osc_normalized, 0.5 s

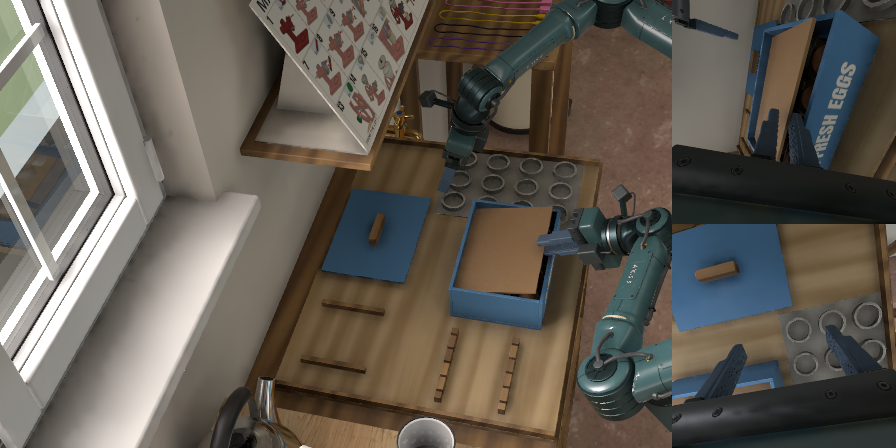R 575 -255 134, 28 -7 -96, -19 -98 1, 92. L 399 -76 110, 82 -30 -49, -48 10 -87, 14. Base. Camera 513 1111 1428, 15 -68 -72, -99 -10 -11

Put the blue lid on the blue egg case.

[0.615, 0.284, -0.123, -0.035, -0.178, -0.005, -0.68, -0.100, 0.022, 0.093, 0.055, 0.301, 0.005, 0.75, 0.000, 0.000, 0.000]
